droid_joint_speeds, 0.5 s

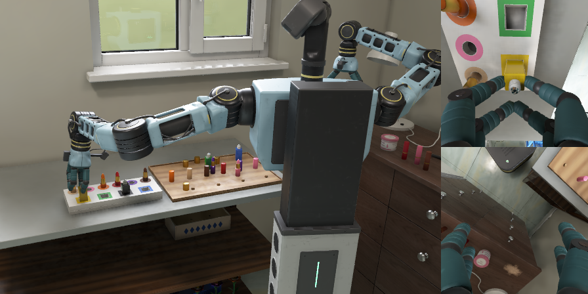R joints 120 58 -95 107 112 -105 -3, 422 -239 1121, 0 0 -100, 57 82 0, 112, tips 19 -66 131, 19 66 131, -19 66 131, -19 -66 131. L joints 116 119 -118 87 68 -83 -8, 218 692 860, -6 16 -99, -95 -32 0, 20, tips 19 18 130, 19 -18 130, -19 -6 126, -19 5 126. Torso joints 684. Base. Camera -1201 407 1552, 92 -12 -36, -11 -99 3

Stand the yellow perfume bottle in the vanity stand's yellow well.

[0.00, 0.00, 0.00, 0.00, 0.00, 0.00, 0.00, 0.00, 0.000, 0.000, 0.000, 0.000, 0.000, 0.000, 0.000, 0.000, 0.000, 0.000, 0.000, 0.000, 0.00, -0.01, -0.07, -0.02, 0.01, 0.07, 0.01, 0.96, 0.000, 0.000, 0.000, 0.000, 0.000, 0.000, 0.000, 0.000, 0.000, 0.000, 0.000, 0.000, 0.000, 0.000, 0.000, 0.000]
